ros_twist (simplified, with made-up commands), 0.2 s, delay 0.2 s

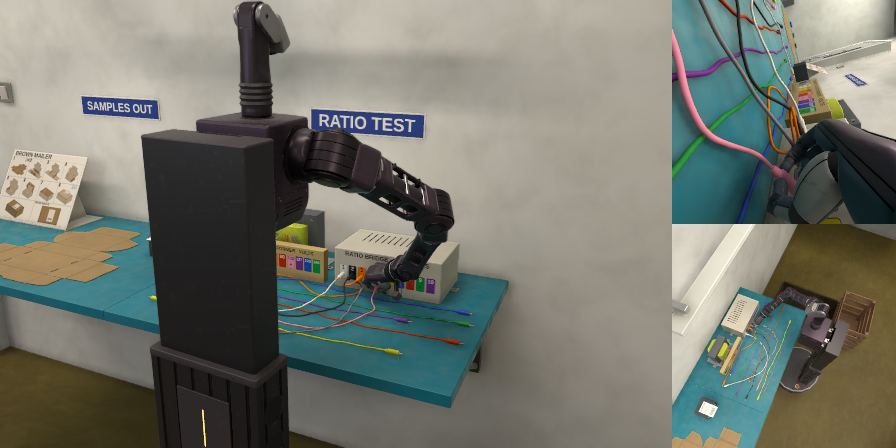R 529 -51 25, 53 23 -81, -7 97 23, 1, tips 14 28 90, 15 47 92, 6 38 53, -8 36 47, -18 35 43. Base. Camera -935 -717 724, 84 46 -30, 48 -88 0

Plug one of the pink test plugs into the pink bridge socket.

twist: {linear: {x: -0.044, y: -0.013, z: 0.046}, angular: {x: 0.00, y: 0.00, z: 0.00}}
gripper: {position: 0.000}
thumb: {thumb_x: 0.000, thumb_y: -0.009, thumb_z: 0.005}
index: {index_x: -0.005, index_y: 0.005, index_z: 0.005}
middle: {middle_x: 0.000, middle_y: 0.000, middle_z: 0.000}
ring: {ring_x: 0.000, ring_y: 0.000, ring_z: 0.000}
little: {little_x: 0.000, little_y: 0.000, little_z: 0.000}
cmd_vel: {linear: {x: 0.002, y: 0.001}, angular: {z: 0.00}}
